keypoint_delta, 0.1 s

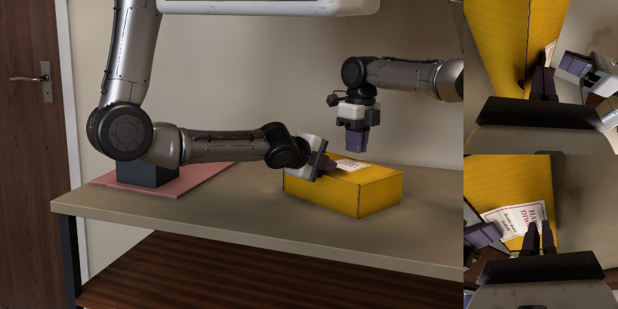R 292 333 1238, -3 100 -2, 78 3 62, 9. L 214 359 1177, 71 41 57, 32 -91 26, 0. Base. Camera 451, 0 27 96, 100 0 0

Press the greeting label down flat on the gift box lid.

R499520498496500497504500503 L505489503496519495490525490 B500500500
